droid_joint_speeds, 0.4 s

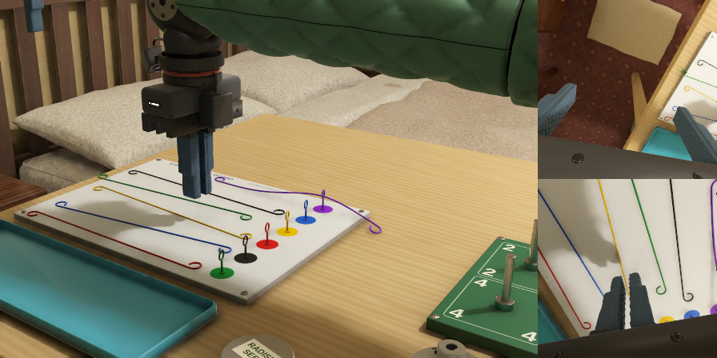R joints 94 13 -88 95 93 -93 6, 722 161 52, 0 0 -100, 97 -25 0, 7. L joints 123 61 -110 92 105 -98 29, 782 494 214, 0 0 -100, 0 -100 0, 110. Torso joints 451. Camera 108 -215 329, 85 39 -35, 42 -91 0

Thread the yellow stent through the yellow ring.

[-0.07, -0.04, -0.05, -0.02, -0.06, 0.05, 0.01, 0.92, -0.01, 0.01, 0.00, 0.01, -0.01, 0.01, 0.00, 0.00, 0.008]
